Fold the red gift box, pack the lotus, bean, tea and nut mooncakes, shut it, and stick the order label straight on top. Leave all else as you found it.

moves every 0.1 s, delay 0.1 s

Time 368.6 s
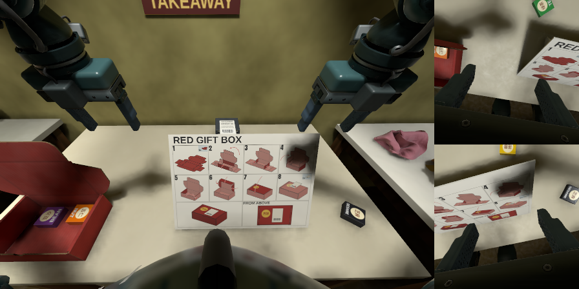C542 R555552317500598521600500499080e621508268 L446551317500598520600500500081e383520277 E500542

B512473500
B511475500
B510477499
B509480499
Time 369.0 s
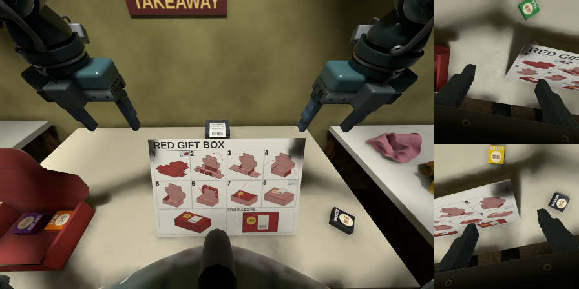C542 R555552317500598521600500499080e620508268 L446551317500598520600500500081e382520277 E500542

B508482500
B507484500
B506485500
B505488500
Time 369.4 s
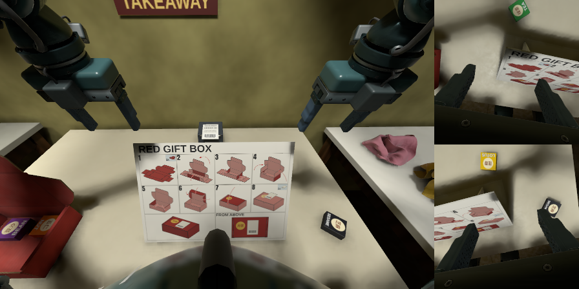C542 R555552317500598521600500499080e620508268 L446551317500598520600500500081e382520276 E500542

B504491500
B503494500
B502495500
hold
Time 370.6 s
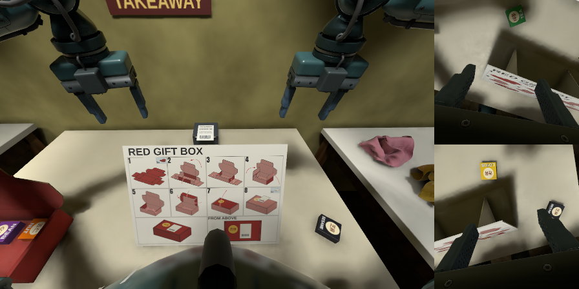C542 R547553334500600507599501488080e604504284 L447552330500600510597497525081e389519285 E500542

R485506536493507501500 L501503531494483497500
R486510533493506501500 L502504531493483497500
R488514529494506501500 L502507528494484497500
R489517525495506501500 L501511526495486497500
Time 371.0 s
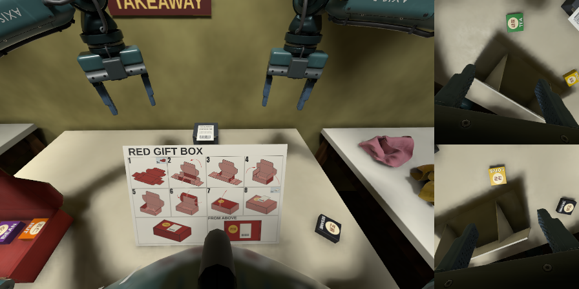C542 R541556349498600496597501477080e590507296 L447553343503600500587497549081e396520292 E500542

R491521519496505501500 L501516522496488498500e513503511
R492525515496504501500 L501521520496489498500
R494530511497503501500 L501526517496490499500
R496534508498502500500 L501531515497491499500
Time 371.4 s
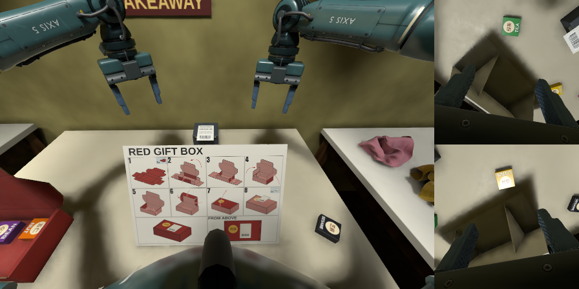C542 R537566357497599489596500471080e583513302 L448560353507600494577498564081e401523297 E500542

R497538503499501500500e498515506 L501536511498493499500
R499541499e502515505 L500541508499495499500
R500543497500501500500e505516503 L500545505499497499500
R500545496e505519504 L500549502499498499500
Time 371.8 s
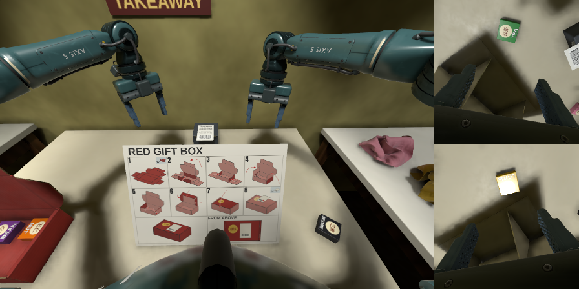C542 R536582358496599488595500469080e583520304 L448576357509599492571499571081e402530299 E500542

R500545495e504519504 L500553501500498500500
R500544495499500501500e503519503 L500553501500498500500
R500545495 L500554500
R500542496 L500550500500499500500
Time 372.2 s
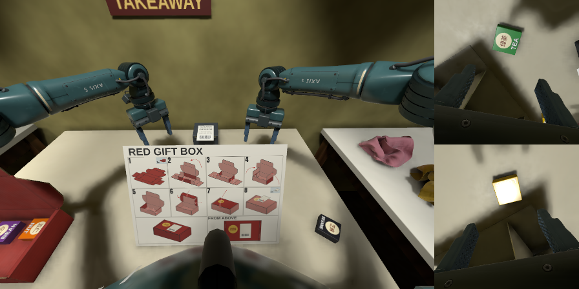C542 R536602356496599487595500468080e584529306 L448599357510599491569500573081e402540300 E500542

R500526497 L500532500
hold
R500500500
hold
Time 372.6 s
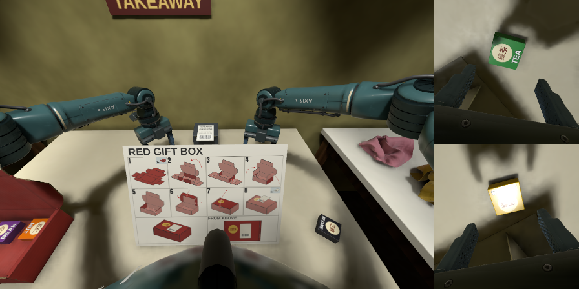C542 R536611355496599487595500468080e584532307 L448610357510599491568500573081e403544300 E500542

hold
hold
R500518498 L499518499500501500500
R500536497500499500497 L499537498500502500497
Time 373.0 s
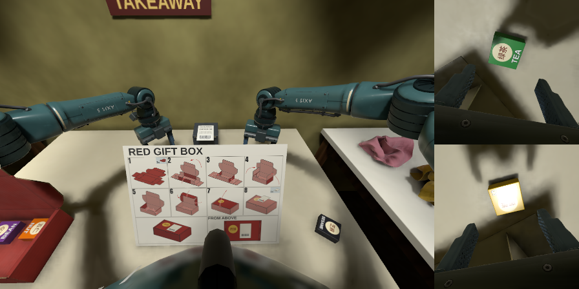C542 R536613355495599487595500468080e584534307 L448612358510599491568499573081e403545301 E500542

R501544497500498499500 L499545498500503500500
R500540498 L499540499500502500500
R500535498500499500500 L499534499
R500530499 L499530500500501500500
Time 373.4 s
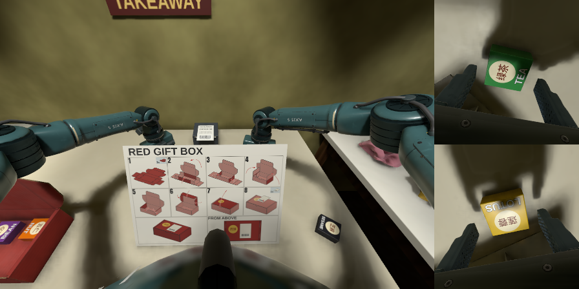C542 R536630353496599486595499470079e581543308 L448629357510599490570500571078e405554301 E500542

R500519499 L500519500
hold
hold
hold
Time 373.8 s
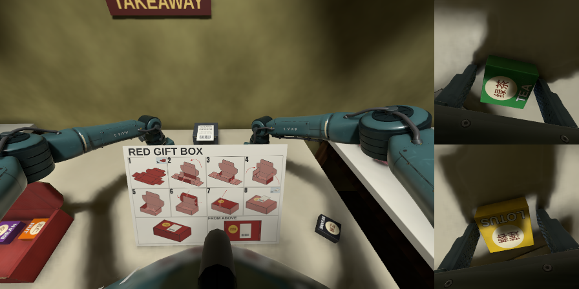C542 R536635353496599486596500471077e580546308 L448634357510599490571500570078e406556301 E500542

R501500501500500500497 L499500500500500500497
R501500500500500500496e498495501 L500500500500500500496
R500500500e498497501
R499499500500499500497 L500500500500500500497
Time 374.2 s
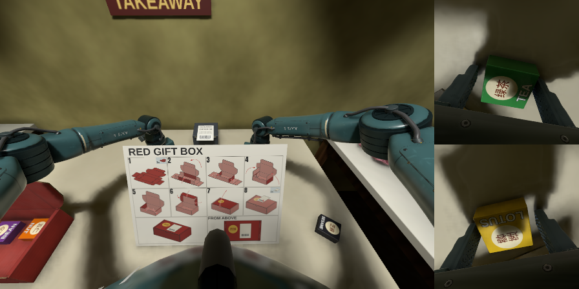C542 R536635353496599486596500470073e580545308 L448634357510599490571500570074e406556301 E500542

hold
R500500500500500500497 L500499500500500500497
hold
R500500500500500500497 L500500500500500500497
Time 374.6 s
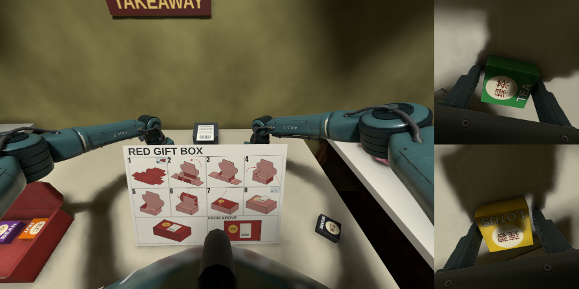C542 R536635353496599486596500471067e580545308 L448634357510599490571500570068e406556301 E500542

hold
R500500500500500500497 L500500500500500500497
L500500500
R500500500500500500497 L500500500500500500497
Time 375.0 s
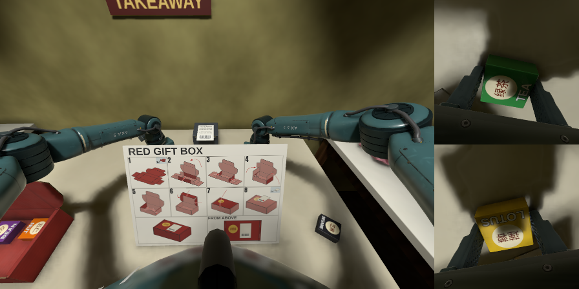C542 R536635353496599486596500471061e580545308 L448634357510599490571500570062e406556301 E500542

hold
R500500500500500500497 L500500500500500500497
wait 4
R500483501 L499483501e497488501
R500465502 L499465502
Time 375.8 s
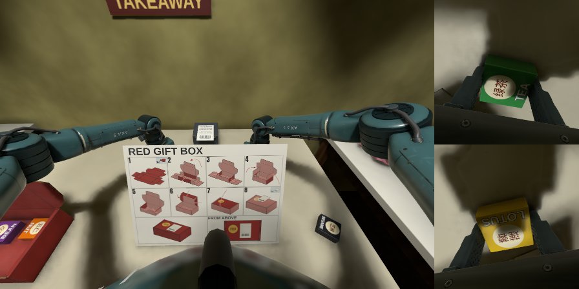C542 R536635353496599486596499471057e580544308 L448633357510599490571500570057e406554301 E500542

R500453503 L499453503501499500500
R500452504500501500500 L500453503500499500500
R500451505 L501451505500499500500
R500448506500501500500 L502448506500499500500
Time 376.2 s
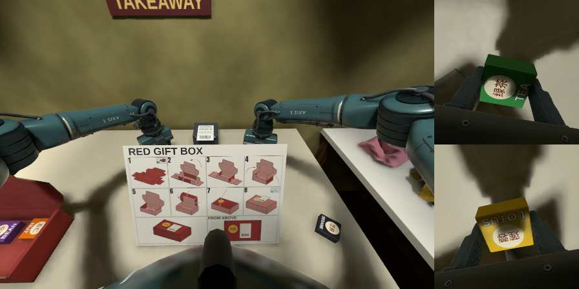C542 R536615355496599487595500470057e583533307 L447614358510599491570500571057e403545300 E500542

R500447506500501500500e500474496 L503446505500499500500
R499445506e497473496 L503445505499499500500
R499445504500501500500e497474495 L503445504
R499445502e497475494 L502445502500499500500
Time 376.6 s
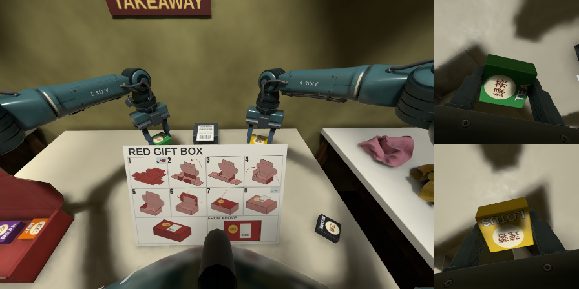C542 R536593357496599487595500469057e583522305 L448591360510599490569500572057e405535301 E500542

R499444500 L501443499501500500500
R500444498 L500444497501501500500
R502448494501499500500 L499448495500503500500
R503452489501498500500 L499452492500504500500
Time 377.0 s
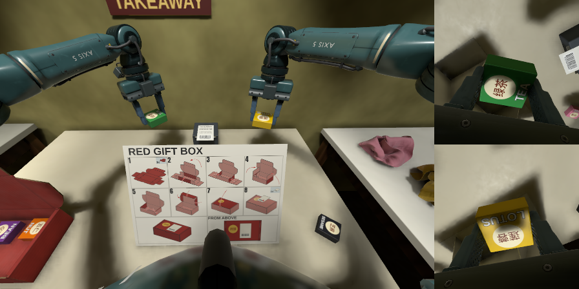C542 R536569357496599488595500469057e582513302 L449568360510599491570499572057e406525300 E500542

R506460482500496500500 L499460486500507500500
R510469476500494500500 L498468481500509500500
R514479468500493500500e525485480 L497479475500512501500e488486488
R516487461499492500500 L498486470500515500500e484483484
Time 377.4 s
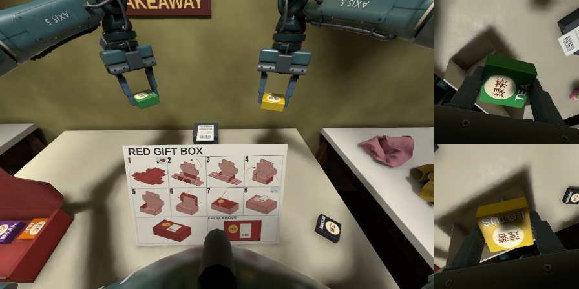C542 R539553349497599488597500475057e590505295 L448552353509599491577499564057e404518297 E500542

R519494454499490500500 L498494466500517500500
R521499450499489500500 L498498463500518500500
R522502448499488500500 L498501461499519500500e479500483
R521502450499489500500 L497500461499520500500e481494481
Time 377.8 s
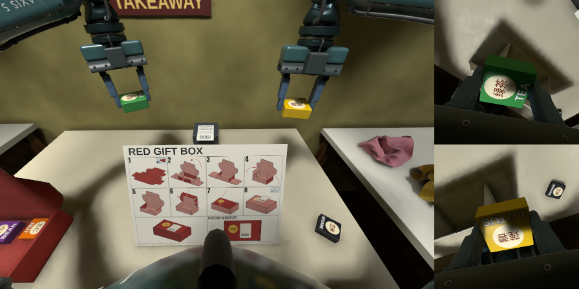C542 R548551329498599487599500490057e605505283 L447550338506599489591499542057e395516289 E500542

R515502463499492500500 L497501461499520500500e483495482
R508501480499495500500 L498501462499519500500e484500484
R503501493 L497501463499519500500
R501500498 L497501465499518500500
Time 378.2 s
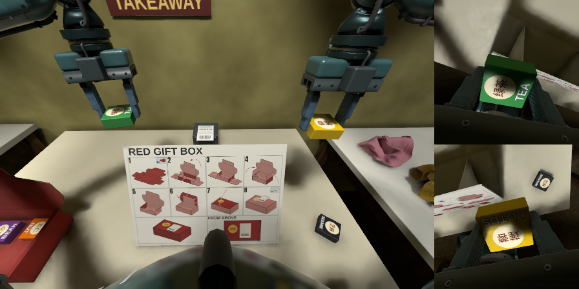C542 R553552316500599487600500500057e612507277 L446551322502599487599500514057e388515282 E500542

L498500477499511500500
hold
hold
hold
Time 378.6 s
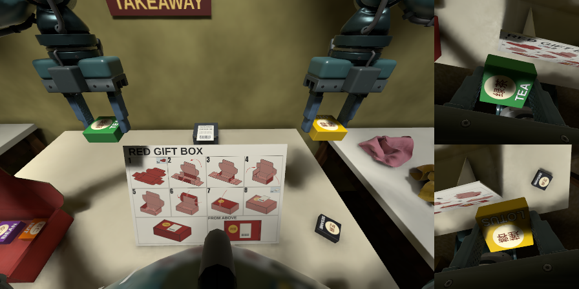C542 R553552316500599486600500500057e612507277 L445551314500599486600500501057e386516280 E500542

hold
B500501500
B499503500
L500500500 B497506500
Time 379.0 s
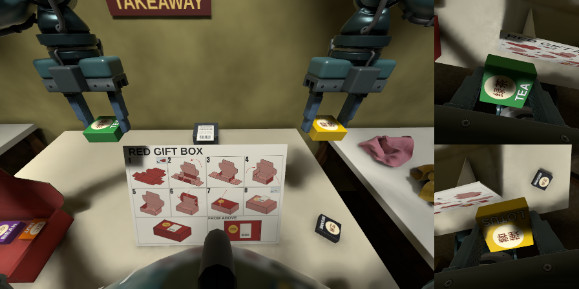C542 R553552316500599486600500500057e612507277 L445551314500599486600500501057e385516280 E500542

B496509500
B495511500
B494513500
B494515500
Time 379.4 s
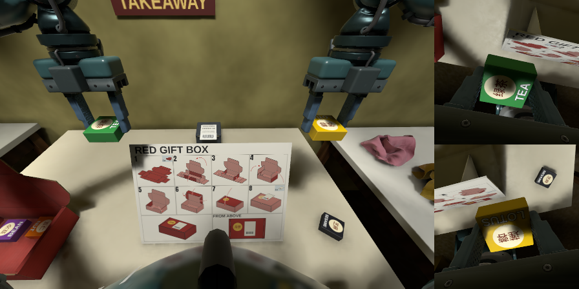C542 R553552316500599486600500500057e612507277 L445551314500599486600500501057e386516280 E500542

B493518500
B492520500
B490522500
B489524500
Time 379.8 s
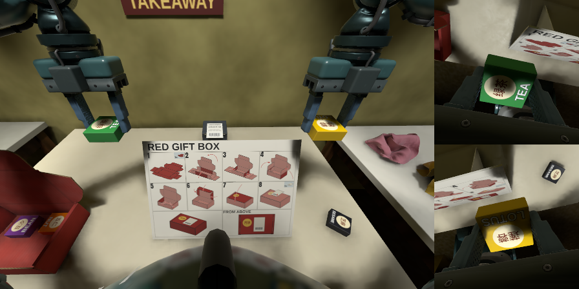C542 R553552316500599486600500500057e612507277 L445551314500599486600500501057e386516280 E500542

B489526500
B488528500
B488530500
B487532500
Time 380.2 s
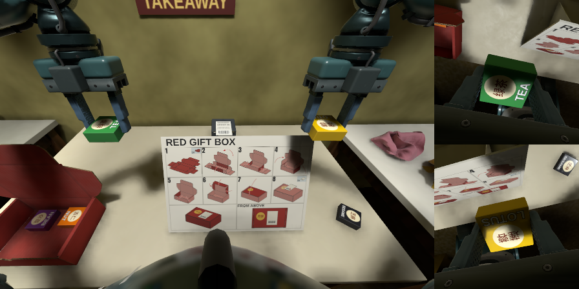C542 R553552316500599486600500500057e612507277 L445551314500599486600500501057e385516280 E500542

B486533500
B485534501
B484536501
B484538500
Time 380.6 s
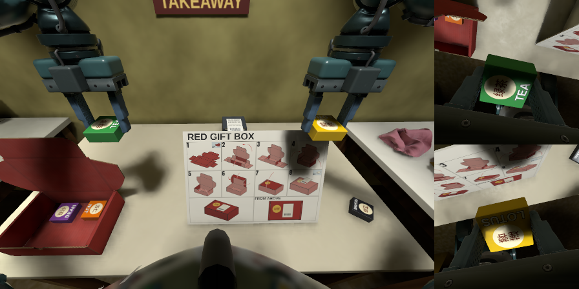C542 R553552316500599486600500500057e612507277 L445551314500599486600500501057e385516280 E500542

B484539500
B484539500
B483539500
B483540500
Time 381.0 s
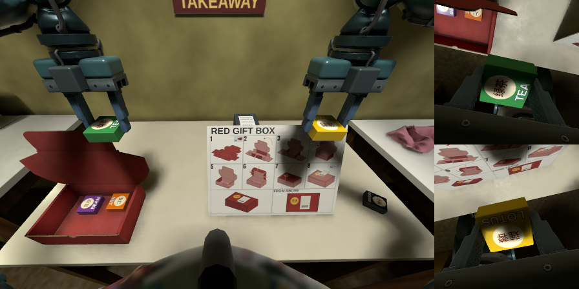C542 R553552316500599486600500500057e612507277 L445551314500599486600500501057e385516280 E500542

B483540500
B482542500
B482542500
B483541500
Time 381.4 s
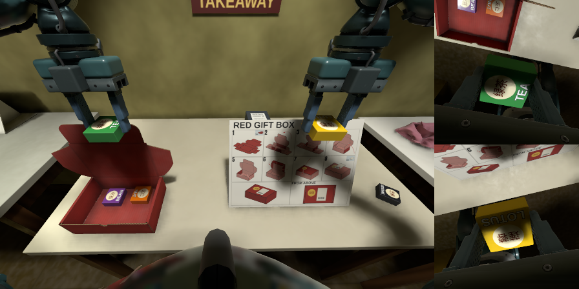C542 R553552316500599486600500500057e612507277 L445551314500599486600500501057e386516280 E500542

B483540500
B483540500
B483540501
B483540501
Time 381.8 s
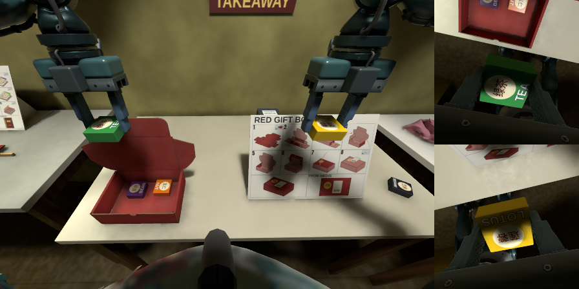C542 R553552316500599486600500500057e612507277 L445551314500599486600500501057e386516280 E500542

B483539500
B484538500
B484537500
B485536500
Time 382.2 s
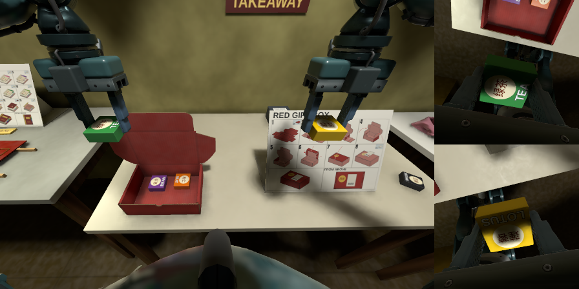C542 R553552316500599486600500500057e612507277 L445551314500599486600500501057e386516280 E500542

B486535500
B486534500
B486532500
B487530500
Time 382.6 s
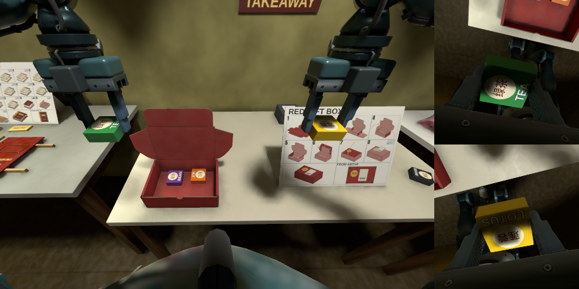C542 R553552316500599486600500500057e613507277 L445551314500599486600500501057e386516280 E500542

B488529500
B489527500
B489525500
B490522500
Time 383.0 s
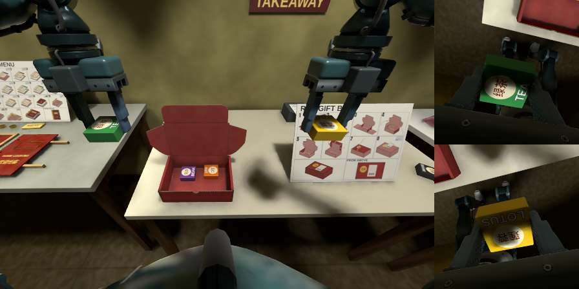C542 R553552316500599486600500500057e613507277 L445551314500599486600500501057e386516280 E500542

B491520500
B492518500
B493516500
B495514500
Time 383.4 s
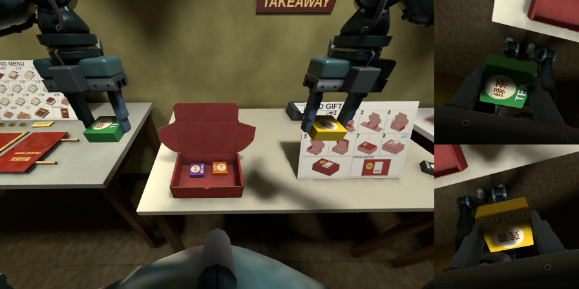C542 R553552316500599486600500500057e613507277 L445551314500599486600500501057e386516280 E500542

B496512500
B496509500
B497506501
B498504500
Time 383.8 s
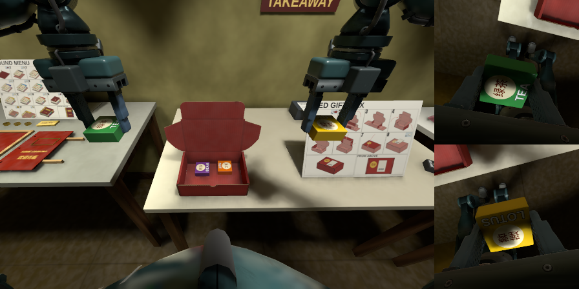C542 R553552316500599486600500500057e613507277 L445551314500599486600500501057e386516280 E500542

hold
hold
hold
hold
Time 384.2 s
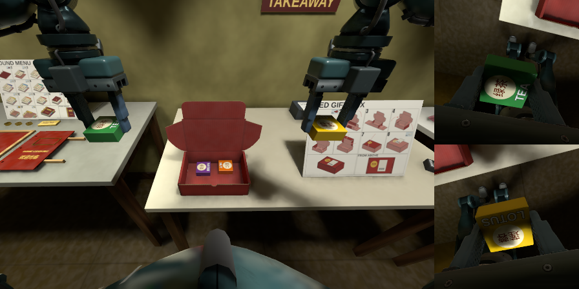C542 R553552316500599486600500500057e612507277 L445551314500599486600500501057e386516280 E500542

R500504500e500505500 L500504500e500505500
R500512500e500512500 L500512500e500512500
R500521500e500519500 L500521500e500520500
R500526500e501523500 L500526500e499523500
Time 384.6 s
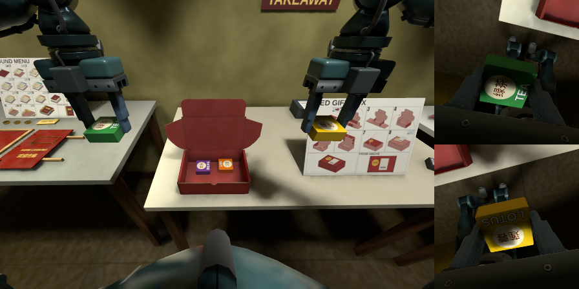C542 R553552316500599486600500500057e612507277 L445551314500599486600500501057e386516280 E500542

R500526500e501524501 L500526500e499523500
R500521500e500521500 L500521500e500521500
R500520500e500521500 L500521500e500521500
R500520500e500521500 L500520500e500521500
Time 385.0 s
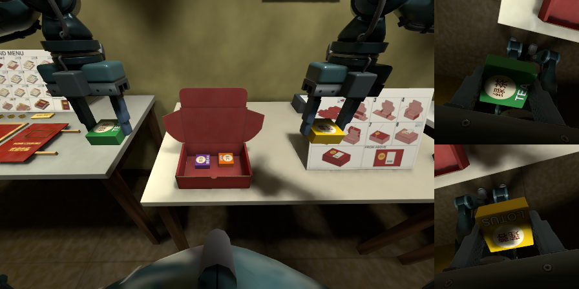C542 R553553316500599486600500500057e613508277 L445552314500599486600500501057e385517280 E500542

R500517500e499519500 L500517500e500520500
R500510500e499515499 L500510500e501515500
L500503500
hold
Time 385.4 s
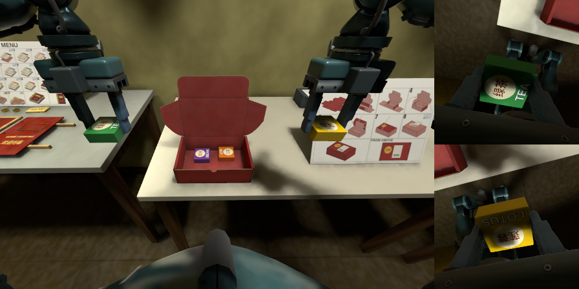C542 R553551316500599486600500500057e612507277 L445550314500599486600500501057e386516280 E500542

hold
hold
R500501500
R497509507 L508507503
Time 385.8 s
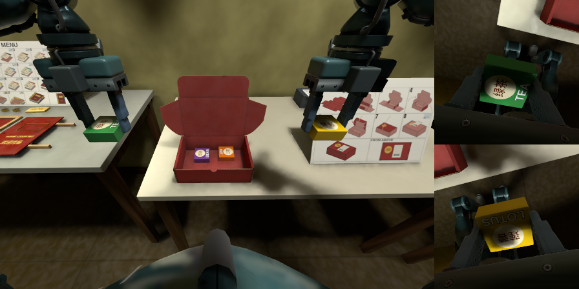C542 R553552316500599486600500500057e612507277 L445551314500599486600500501057e386516280 E500542

R491525519 L524519510
R487537529 L536529516
R485540532e482510525 L539533517
R485539532e480510525 L539532516
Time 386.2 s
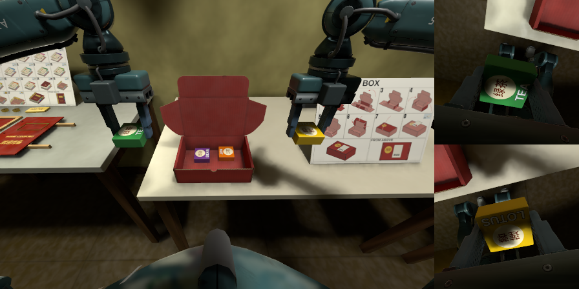C542 R548565325500599486600500500057e607511285 L457561319500599486600500501057e394518289 E500542

R485539531501499500500e478512525 L539532516
R488532525 L539532517
R494516513 L539532516e533507522
L539531515e535509521
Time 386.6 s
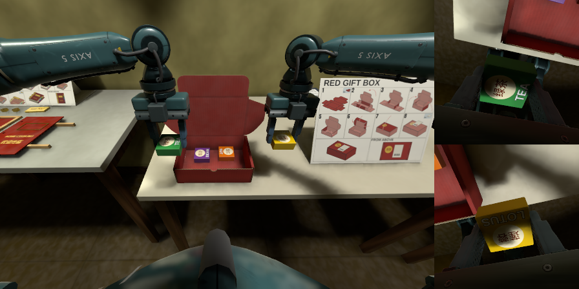C542 R544577335500599486600500501057e600515293 L474574326500599485600500501057e407521300 E500542

R500499500500500500500 L539531516e536513520
R500500500 L531525513
L514512507
L503502501
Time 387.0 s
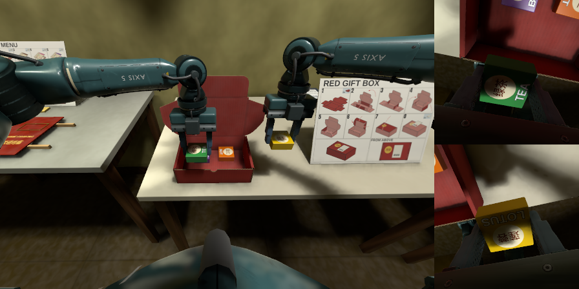C542 R544577335500599486600500501057e600515293 L486584331500599485600500501057e419526306 E500542

hold
hold
hold
L500517510501500500500
L499535519502500500500
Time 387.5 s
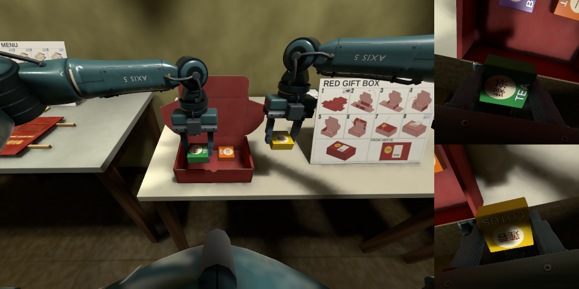C542 R544577335500599486600500501057e600515293 L486585331500599486600500501057e419527307 E500542

L499544518
L499541513
L500536507
L500531504
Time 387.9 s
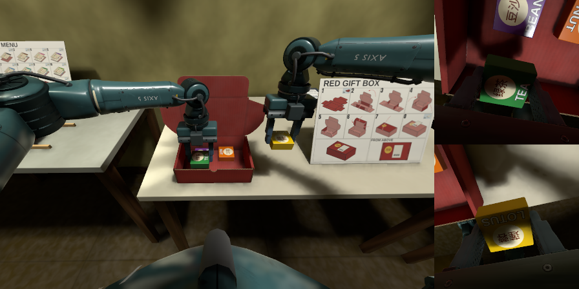C542 R544577335500599486600500501057e600515293 L486602338500599487600500501057e422537308 E500542

L500525502
L500521500
L500512500
L500504500501499500513
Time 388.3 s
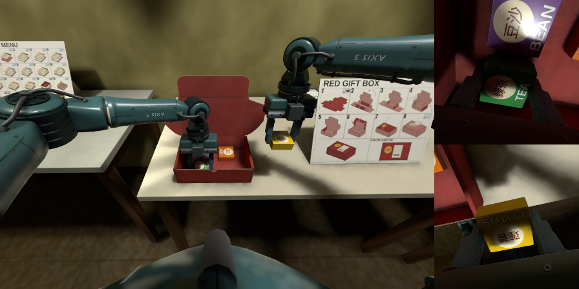C542 R544577335500599486600500501057e600515293 L486612339500599487600500501057e423541309 E500542

hold
L500500499500500500500
L500500500
L500497500
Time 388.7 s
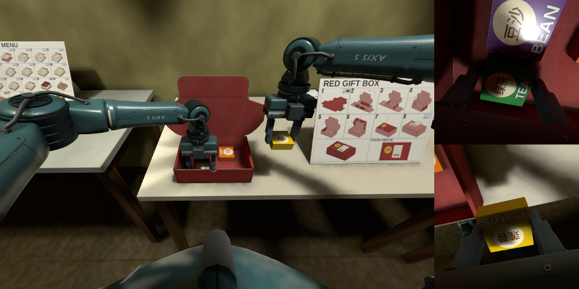C542 R544577335500599486600500501057e600515293 L486613339501599488600500501070e422541309 E500542

L500482498e498486499
R498501500 L499466497
R485505501 L494459496
R470510503 L489461496500500500503
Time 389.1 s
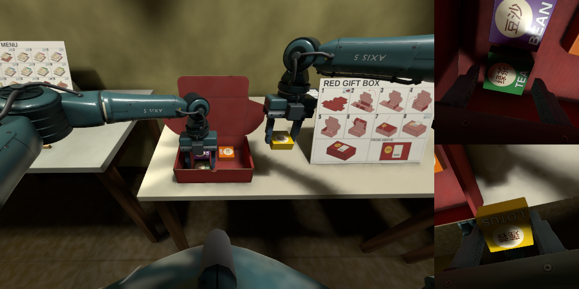C542 R543578335500599486600500501057e598515295 L485603338501599488600500501070e420534308 E500542

R458515504501500500500 L481465496
R453517504 L474468495
R451518504e460505520 L466472495
R452519505 L460475496499500500505
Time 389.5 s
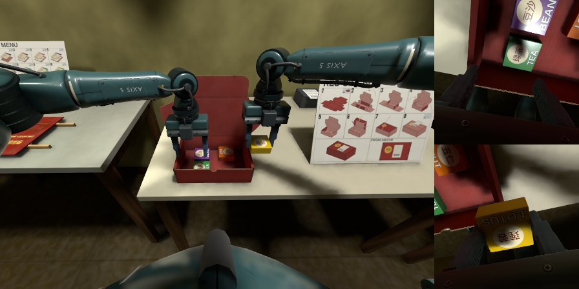C542 R525584337500599486600500501057e584517303 L476588336501599488600500501073e410528303 E500542

R459524505 L455477495
R469528506 L454478495
R482533507 L457481495500500501500
R492536507 L465485497e479493482
